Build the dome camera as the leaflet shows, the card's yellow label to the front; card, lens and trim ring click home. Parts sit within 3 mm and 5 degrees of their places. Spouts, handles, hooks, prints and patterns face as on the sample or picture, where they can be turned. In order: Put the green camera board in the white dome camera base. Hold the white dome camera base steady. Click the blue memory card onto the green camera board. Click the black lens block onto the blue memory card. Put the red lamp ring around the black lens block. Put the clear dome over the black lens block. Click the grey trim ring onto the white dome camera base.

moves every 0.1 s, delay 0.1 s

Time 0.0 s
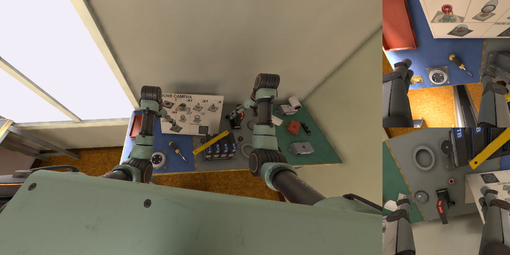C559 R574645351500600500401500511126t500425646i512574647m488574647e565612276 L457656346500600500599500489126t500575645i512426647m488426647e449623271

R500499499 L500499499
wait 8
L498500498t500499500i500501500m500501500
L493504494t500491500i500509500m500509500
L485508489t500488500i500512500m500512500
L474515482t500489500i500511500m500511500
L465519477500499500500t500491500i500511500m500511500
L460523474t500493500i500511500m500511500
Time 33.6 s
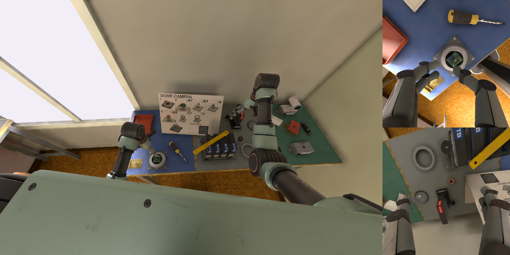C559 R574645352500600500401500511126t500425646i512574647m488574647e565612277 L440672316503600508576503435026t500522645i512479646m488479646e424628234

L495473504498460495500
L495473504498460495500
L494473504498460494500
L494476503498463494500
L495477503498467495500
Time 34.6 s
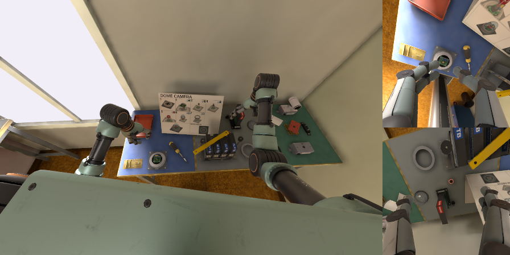C559 R574645351500600500401500511126t500425646i512574647m488574647e566612277 L436651320509599509591488539026t500522645i512479646m488479646e404620245

hold
B501499500
B502494501
B505488501
B508481502
B512474502
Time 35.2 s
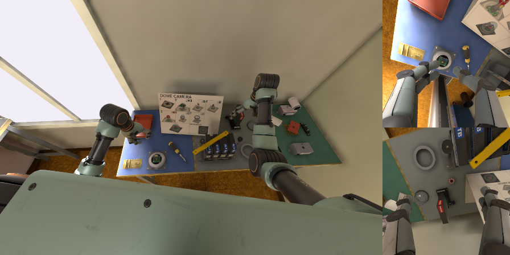C559 R575644352500600500401500511126t500425646i512574647m488574647e567612277 L436651320509599509591488539026t500522645i512479646m488479646e406620245

B515467503
B517461503
B519456504
B521452504
B524447505
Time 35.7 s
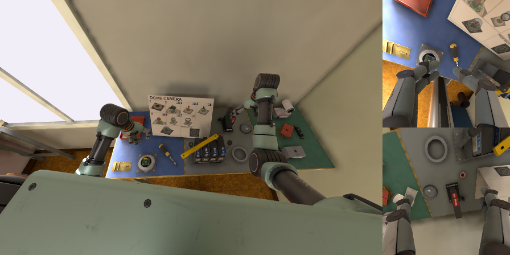C559 R574645352500600500401500511126t500425646i512574647m488574647e566612277 L436651320509599509591488539026t500522645i512479646m488479646e405621245

B525444505
B527440505
B528436506
B529434506
B530433506
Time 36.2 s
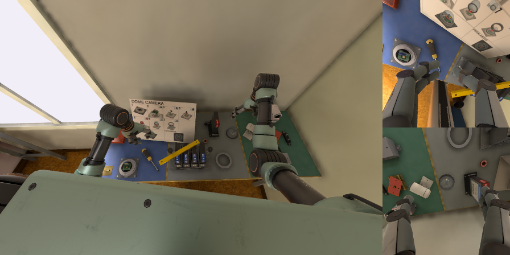C559 R574644352500600500401500511126t500425646i512574647m488574647e566612277 L436651320509599509591488539026t500522645i512479646m488479646e405620245

B531430506
B532429507
B530432506
B531431506
B529433506
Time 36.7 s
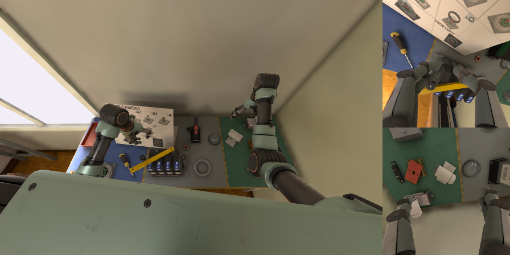C559 R574645352500600500401500511126t500425646i512574647m488574647e565612277 L436651320509599509591488539026t500522645i512479646m488479646e404620245

B528436506
B527439505
B526443505
B524446505
B522450505
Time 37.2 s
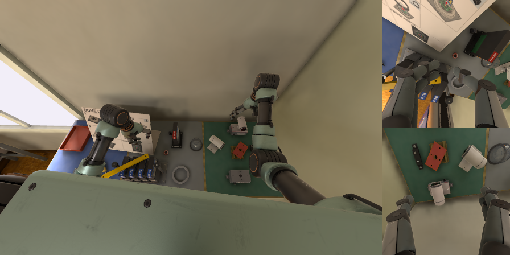C559 R574645351500600500401500511126t500425646i512574647m488574647e565612276 L435650320509599509591488539026t500522645i512479646m488479646e403620245

B520455504
B518461503
B515467503
B512472502
B509478502
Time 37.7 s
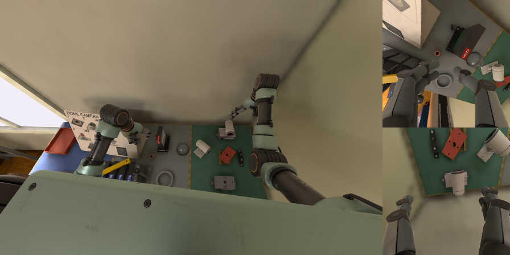C559 R573645351500600500401500511126t500425646i512574647m488574647e564612276 L435650320509599509591489539026t500522645i512479646m488479646e403620244

B506486501
B503493501
hold
hold
hold
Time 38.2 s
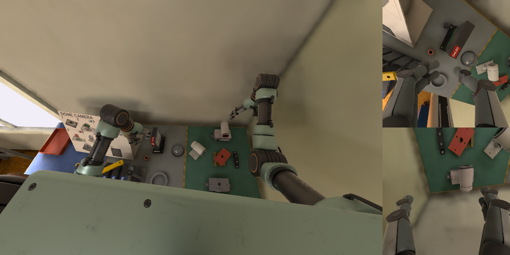C559 R574645351500600500401500511126t500425646i512574647m488574647e565612276 L435650320509599509591489539026t500522645i512479646m488479646e403620244

hold
hold
hold
L500502508499495500500
L496505519498489500500
